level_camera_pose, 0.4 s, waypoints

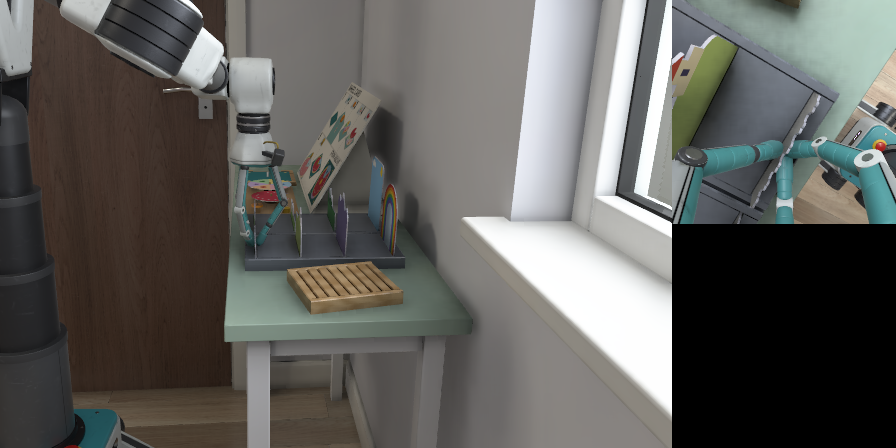R -140 398 1170, 0 100 0, -99 0 -13, 0, tips 0 -7 200, 5 4 200, -5 4 200. Camera 1234, 1 30 95, 100 -3 0
R465600543500600500401500487000t500500500i500500500m500500500

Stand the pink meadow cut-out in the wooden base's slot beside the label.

R465596543500600500401500487029t500523490i475483485m525483485
